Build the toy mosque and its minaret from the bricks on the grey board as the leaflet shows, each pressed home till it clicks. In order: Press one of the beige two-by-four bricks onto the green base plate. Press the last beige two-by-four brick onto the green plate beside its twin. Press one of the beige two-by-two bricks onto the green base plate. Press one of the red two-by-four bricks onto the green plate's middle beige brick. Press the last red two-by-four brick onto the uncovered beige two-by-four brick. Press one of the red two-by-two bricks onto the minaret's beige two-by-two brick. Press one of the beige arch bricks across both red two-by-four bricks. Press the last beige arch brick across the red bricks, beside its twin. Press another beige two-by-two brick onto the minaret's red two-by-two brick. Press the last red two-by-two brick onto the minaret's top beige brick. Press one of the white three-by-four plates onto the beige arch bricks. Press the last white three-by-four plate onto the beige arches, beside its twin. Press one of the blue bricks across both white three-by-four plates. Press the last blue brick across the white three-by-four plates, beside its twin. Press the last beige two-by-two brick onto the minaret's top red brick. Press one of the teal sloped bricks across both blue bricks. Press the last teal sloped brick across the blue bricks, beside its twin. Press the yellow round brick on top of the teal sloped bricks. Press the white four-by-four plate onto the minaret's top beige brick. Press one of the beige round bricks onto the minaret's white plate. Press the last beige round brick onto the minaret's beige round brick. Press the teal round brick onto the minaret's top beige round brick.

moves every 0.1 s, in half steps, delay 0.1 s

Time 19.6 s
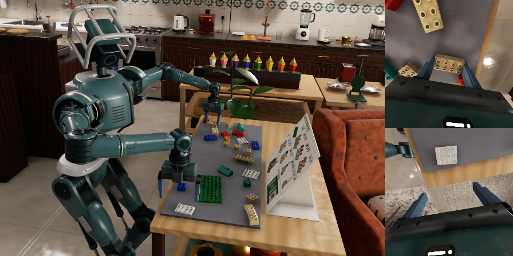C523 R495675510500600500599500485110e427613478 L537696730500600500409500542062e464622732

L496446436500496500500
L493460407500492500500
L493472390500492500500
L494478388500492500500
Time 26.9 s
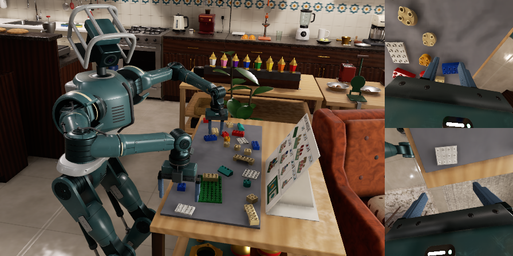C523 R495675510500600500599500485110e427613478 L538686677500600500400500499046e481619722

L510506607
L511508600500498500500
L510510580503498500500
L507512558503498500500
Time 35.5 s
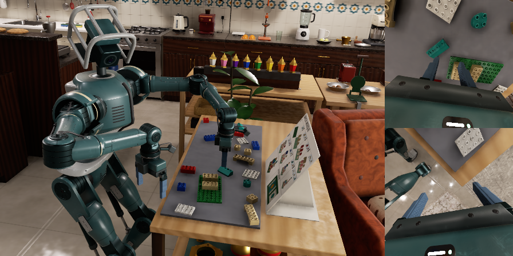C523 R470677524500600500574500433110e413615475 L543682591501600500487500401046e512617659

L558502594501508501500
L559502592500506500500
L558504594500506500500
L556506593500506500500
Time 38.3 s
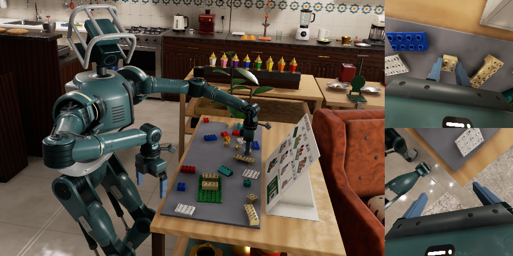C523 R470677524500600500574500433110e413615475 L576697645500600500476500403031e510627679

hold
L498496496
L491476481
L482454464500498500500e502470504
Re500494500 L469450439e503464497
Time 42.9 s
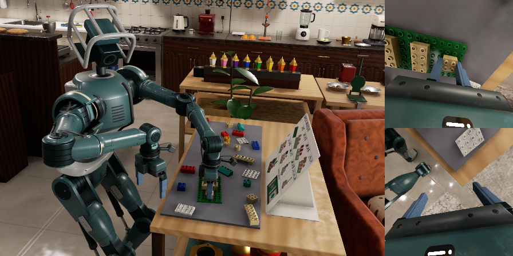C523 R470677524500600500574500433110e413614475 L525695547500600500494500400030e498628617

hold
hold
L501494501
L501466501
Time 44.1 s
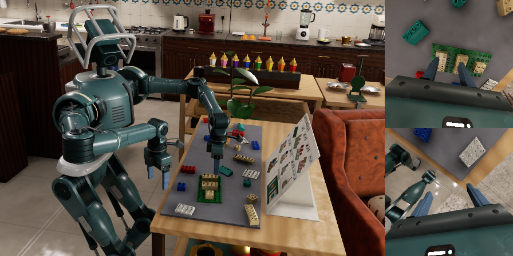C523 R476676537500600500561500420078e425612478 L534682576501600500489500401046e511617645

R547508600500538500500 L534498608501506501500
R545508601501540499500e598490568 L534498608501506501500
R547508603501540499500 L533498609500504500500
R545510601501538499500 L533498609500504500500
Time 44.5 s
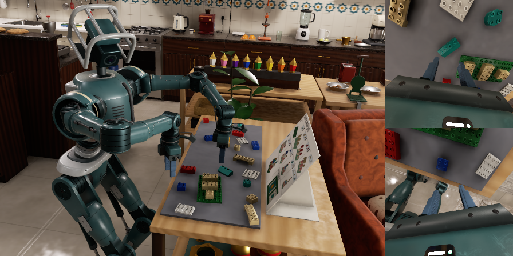C523 R486678558500600500536500407046e448610491 L541682599500600500485500401046e512616666

R545514601501538499500 L533500609500506500500
R547516600500538500500 L534500608501506501500
R546518597500538500500 L533502606501504501500
R544524594501536499500 L533502606500504500500
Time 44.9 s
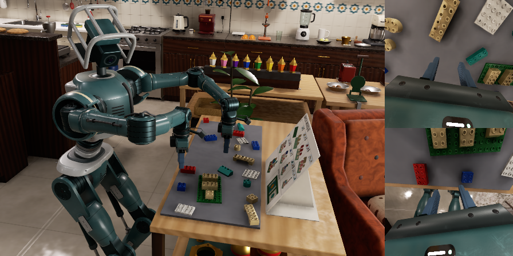C523 R496681580500600499508500400046e465612509 L548682623500600500482500402046e509616684

R539528585501534499500 L533502606500504500500
R529530562501526499500 L533502606500504500500
R519530539500516500500 L533502606501506499500e475500548
R509520517 L533504606e476498541
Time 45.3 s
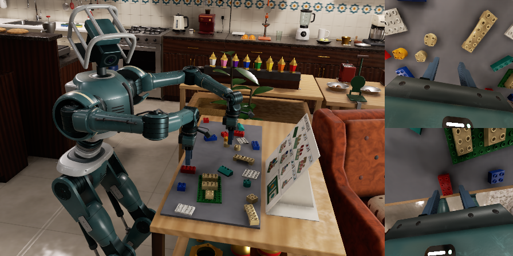C523 R503687596500600500486500401046e474616527 L555682646500600499478499402046e503617698

L533504606500504500500e480500533
R500500500501500499500 L534506608501504501500
R500498500 L534504608500506500500
L533510609500506500500
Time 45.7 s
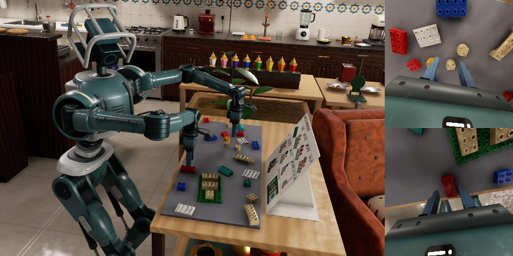C523 R504688598500600500485500401046e475617530 L562683669500600500475500403046e498617706

L533510606501504499500
L532512601501504499500
L531514596500504500500
L524518574501504501500
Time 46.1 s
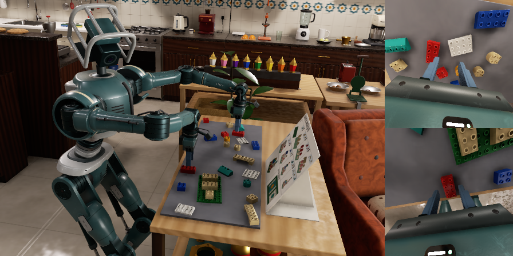C523 R504688598500600500485500401046e475617529 L569685692500600499472499404046e496620708

L516520550
L508514524501502499500
hold
hold
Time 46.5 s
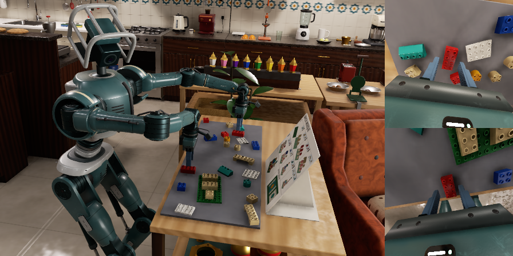C523 R504688598500600500485500401046e475617529 L572689701500600500470500405046e498622706

L500500500
R500502500
R496514502 L496510499
R493530502500498500500 L493522496
R493538502 L494534497
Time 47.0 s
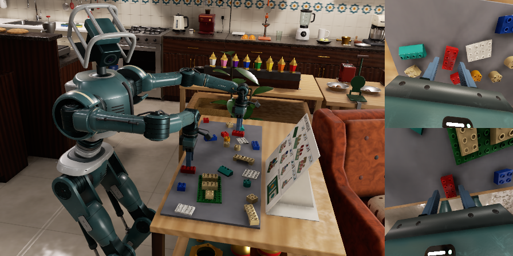C523 R503689598500600500485500401046e475618530 L571689701500600500470500405046e497622707

R497538500 L499536499
R500528500 L501528499
R500516500 L501514499
hold
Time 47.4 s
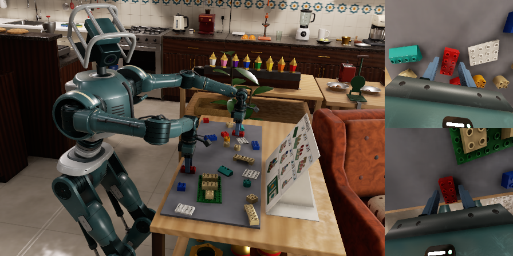C523 R503697598500600500486500401046e475622530 L571696700500600500470500405046e497625706

hold
R500500500500500500474 L500500500500500500473
hold
hold
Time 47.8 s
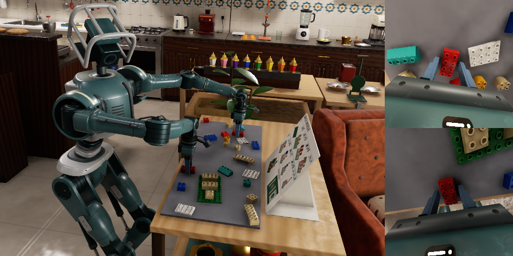C523 R503698598500600500486500401042e475622530 L571697700500600500470500405043e497625706

hold
hold
hold
R501494499 L500496500
R508472486 L495476487500498500500
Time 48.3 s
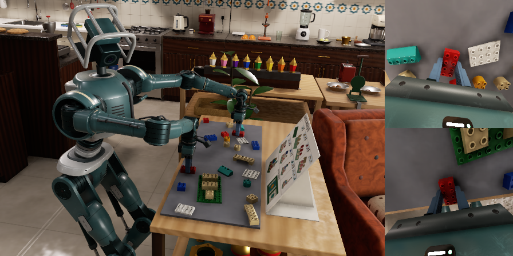C523 R503698598500600500486500401030e475622530 L571697700500600500470500405030e497625706

R519448471500498500500 L492456471500496500500
R533444446500496500500 L482450446500492500500
R546450426500494500500 L477454425500488500500
R554464411e490488469 L475462415500486500500e497476503
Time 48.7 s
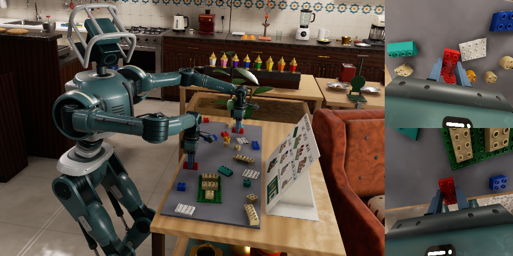C523 R507689592500600500487500401030e474618525 L569689694500600500473500404030e496622708

R557476411500496500500e481488461 L475470412499488501500e504478496
R554490411500494500500 L474478413499488501500
R552502417500494500500 L474484419500488500500
R540516436500496500500 L480492436500490500500
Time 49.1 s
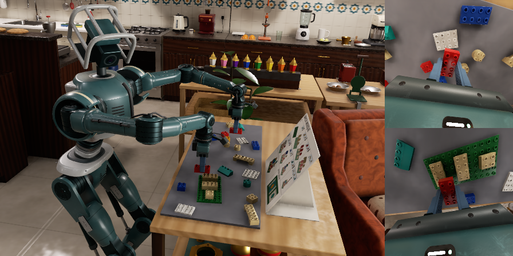C523 R518683573500600500491500400030e470615517 L563682676500600500482500402030e496618708

R527522459499498499500 L487500455499492501500
R512516481 L493502478
L498502493
hold
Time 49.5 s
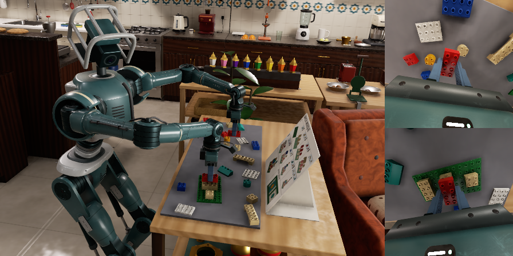C523 R525687563500600500493500400030e469618514 L560682665500600500488500401030e498617706

L500500500
R500504500
R501516501500498500500
R502530504500496500500
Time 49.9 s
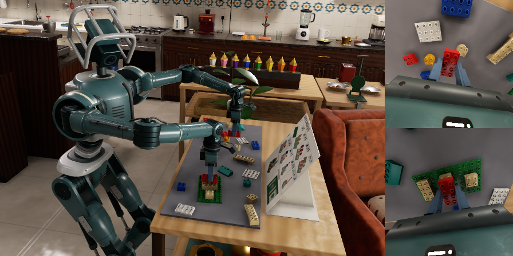C523 R525687563500600500493500400030e469618514 L560682665500600500488500401030e498617706

R500524506
R497508506
R496502502
R496500499
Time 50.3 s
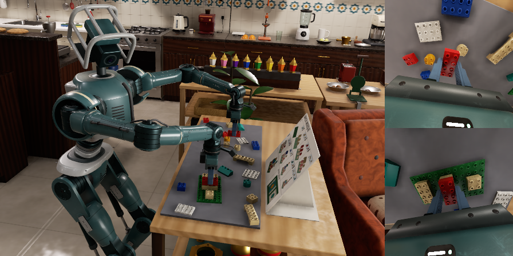C523 R525691564500600500495500400030e469620515 L560682665500600500488500401030e498617706

R500500497
R503504500
R501522501
R501538501
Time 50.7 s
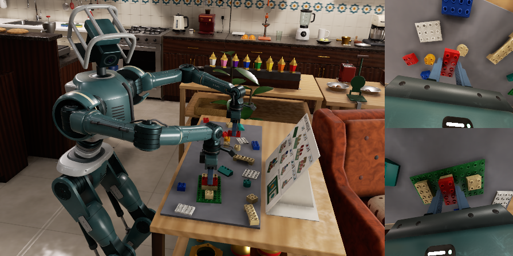C523 R524691564500600500495500400030e469620515 L560682665500600500488500401030e498617706

R501540501
R500536500
hold
hold
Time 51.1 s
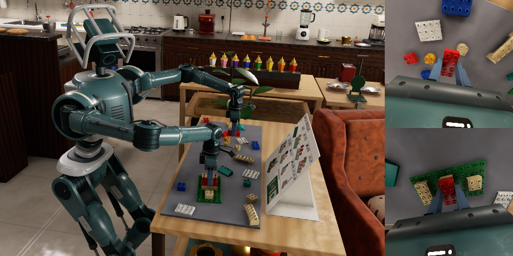C523 R525691564501600500495500400030e469621515 L560681665500600500488500401030e498617706

R500520500
R500504500501500501513 L503502494
R500502500 L492496471
R500500500 L478490441
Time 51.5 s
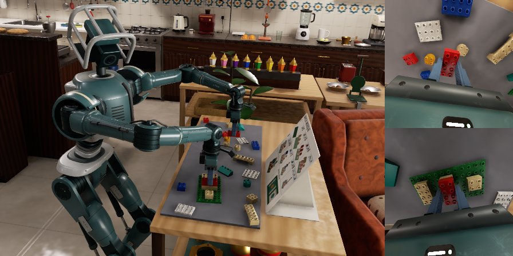C523 R525691564500600500495500400033e469620515 L560682665500600500488500401030e498617706

L465490416500498500500
L461496404
L461500401500498500500e524488459
R500494500 L460502398500498500500e525492455
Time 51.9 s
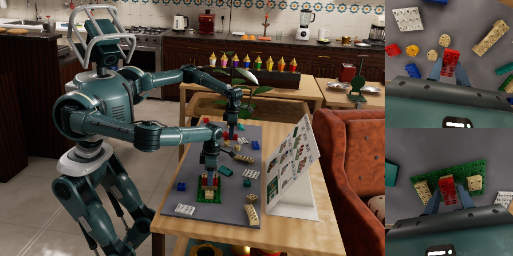C523 R524691564500600500495500400043e469621515 L554680649500600500489500401030e500616702

R500466500 L460502398e528494446
R498440493 L459504400499498501500
R488450457500504500500 L461504401
R478472417500508500500 L459504400500498500500
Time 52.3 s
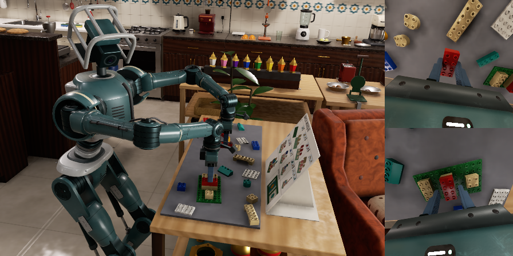C523 R524685563500600500495500400043e468617514 L545681627500600500490500400030e506615691

R472492395500510500500 L460504398500498500500
R471496392500512500500 L460506398500498500500
R470498394499512501500e445494439 L461508401
R470500394499510501500e443492444 L462510402499498499500
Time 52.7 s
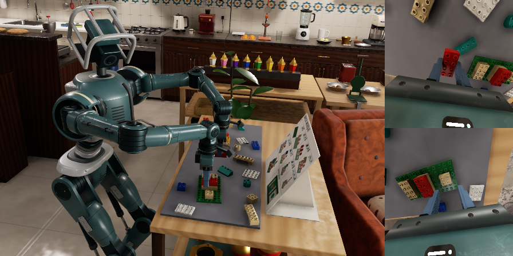C523 R519681543501600500487501401043e458615500 L537682606500600500492500400030e511615675

R470502394500510500500 L463512404499496499500
R472502395500510500500 L465516414
R473500394500512500500 L472516430
R470502394500512500500 L481518453
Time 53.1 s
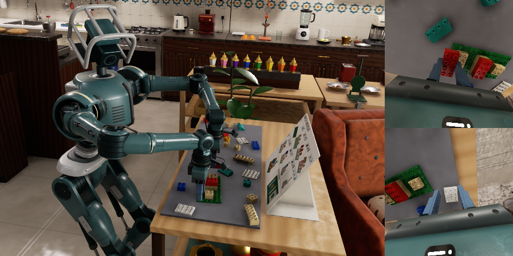C523 R513681521500600500480500402043e446615488 L529684585500600500494500400030e512617658

R470504396499510501500 L492512476
R472504395499510501500
R472506398500510500500
R473508405500510500500
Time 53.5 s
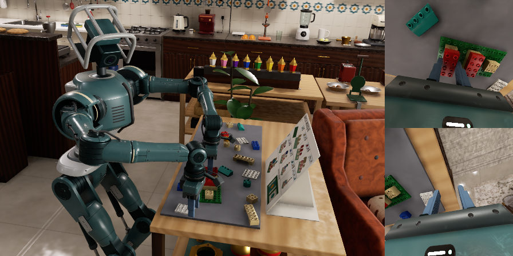C523 R507682498500600500472500404043e434616481 L526687579500600500494500400030e512619652

R480512424500508500500e474500490
R486512447499506501500
R493506472
hold
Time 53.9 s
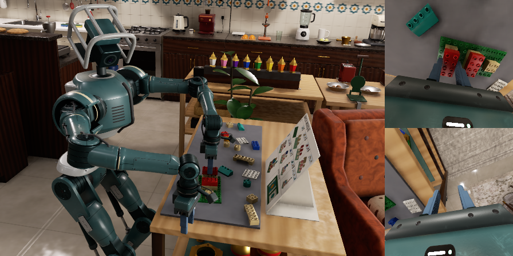C523 R503684482500600501466501406043e428617479 L526687579500600500494500400030e512619652

hold
hold
hold
hold
R500500503
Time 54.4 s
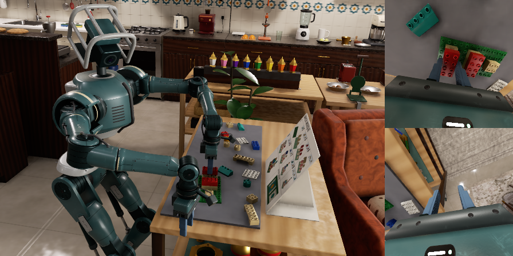C523 R502684480500600500466500406043e428617479 L526687579500600500494500400030e512619652

hold
hold
hold
L501512499
L503522500
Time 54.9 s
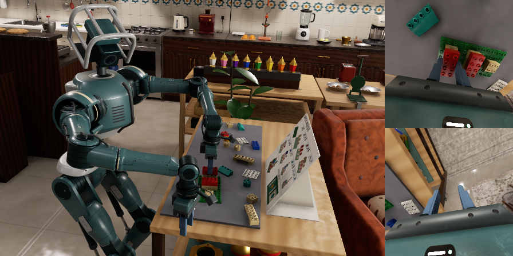C523 R502684481500600500466500406043e428617479 L526687579500600500494500400030e512619652

L500518503
L499504504
L497500500
L498498496501500499500
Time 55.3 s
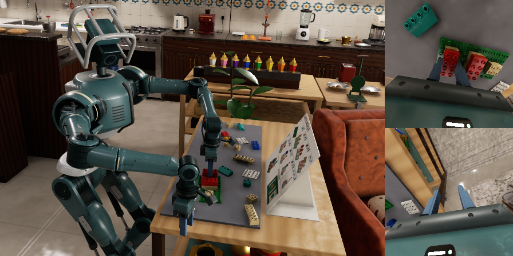C523 R502684481500600500466500406043e428617479 L527689579500600500494500400030e512620652

L500498497
L504504501
L503520503
L501536501
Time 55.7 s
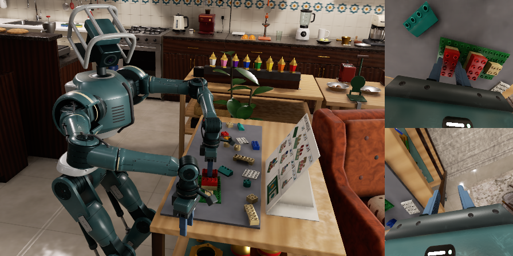C523 R502684481500600500466500406043e428617479 L526690579501600500494500400030e512620651

L501538501
R504504498500500500500 L501534501
hold
hold
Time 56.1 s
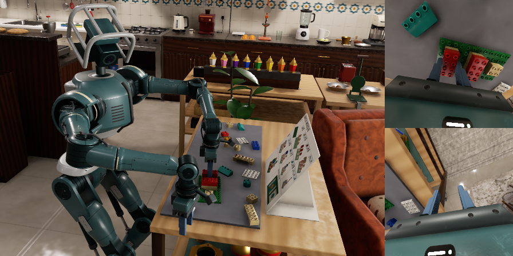C523 R502684481500600500466500406043e428617479 L526690579501600500494500400030e512621651

L501518501
L500504500501500501513
L500500500
R500498500
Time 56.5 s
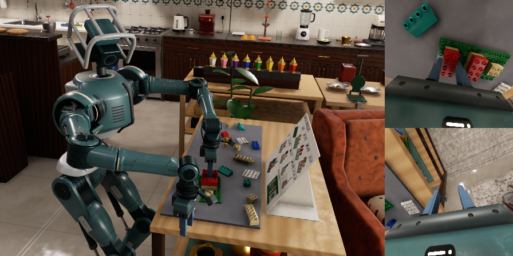C523 R502684481500600500466500406043e428617479 L527690579501600501494501400037e512621651

hold
L500494500
L500466500
L502440507
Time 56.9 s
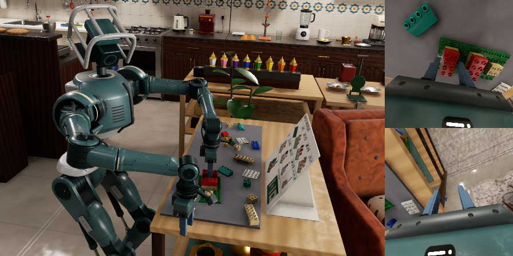C523 R502684481500600500466500406043e428617479 L526689579501600501494501400043e512620651

L510442542499510499500
L518462581499522501503
L524480604499528501500
L524490607500530500500e491486595
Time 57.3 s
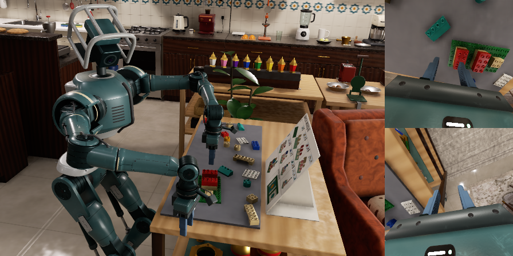C523 R502684481500600500466500406043e428617479 L529679591501600500484500401046e512615661

L524494607500530500500
L524496607501530501500
L524500607501528501500
L524500607501528501500
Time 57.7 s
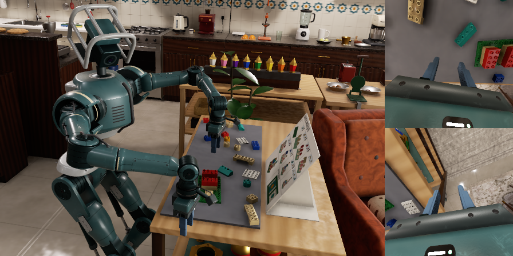C523 R502684481500600500466500406043e428617479 L534678613500600500462500407046e509613682

L523502608500530500500
L524502607501530499500
L524504607501530499500
L524506609501530501500
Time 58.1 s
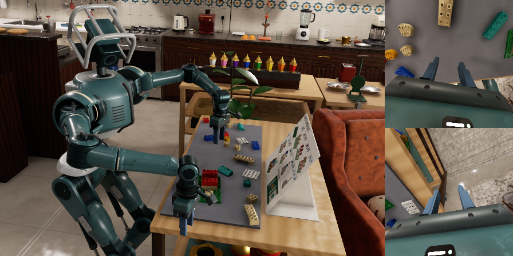C523 R502684481500600500466500406043e428617479 L539678637501600500443500418046e502615699

L524506607501528501500
L524508607500528500500e460504550
L524508607500530500500e458498546
L524510607500530500500
